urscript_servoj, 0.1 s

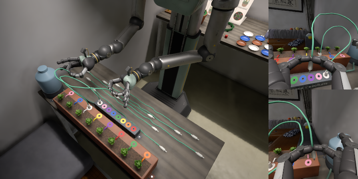R joints -1 3 -14 96 22 -9 86, 680 -220 199, 99 -13 -7, -13 -99 8, 0, tips 0 -10 128, 23 78 145, 0 7 132, -23 77 146. L joints 1 7 -43 92 32 -4 95, 614 10 170, 98 -19 -4, -19 -98 -2, 1, tips 0 5 128, 23 -103 128, 0 -14 129, -23 -103 128. Torso joints 810. Base. Camera 971 460 855, -49 -41 -76, -64 77 0
servoj([-0.0102, 0.0549, -0.2489, 1.6745, 0.3856, -0.1630, 1.5051]) # right
rq_move(255) # right
set_thumb([0.000, -0.010, 0.128]) # right
set_index([0.023, 0.078, 0.145]) # right
set_middle([0.000, 0.007, 0.132]) # right
set_ring([-0.023, 0.077, 0.146]) # right
servoj([0.0195, 0.1226, -0.7491, 1.6076, 0.5562, -0.0637, 1.6520]) # left
rq_move(253) # left
set_thumb([0.000, 0.005, 0.128]) # left
set_index([0.023, -0.103, 0.128]) # left
set_middle([0.000, -0.014, 0.129]) # left
set_ring([-0.023, -0.103, 0.128]) # left
set_torso([0.810])
set_base([0.000, 0.000, 0.0000])

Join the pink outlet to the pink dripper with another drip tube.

servoj([0.0723, 0.0373, -0.2316, 1.5073, 0.3177, -0.0658, 1.5981]) # right
set_thumb([0.000, 0.009, 0.115]) # right
set_index([0.023, 0.079, 0.145]) # right
set_middle([0.000, -0.023, 0.104]) # right
servoj([0.0886, 0.0226, -0.7440, 1.3727, 0.5294, 0.0624, 1.7129]) # left
rq_move(255) # left
set_thumb([0.000, 0.003, 0.127]) # left
set_index([0.023, -0.104, 0.128]) # left
set_middle([0.000, -0.011, 0.128]) # left
set_base([0.000, 0.000, 0.0001])
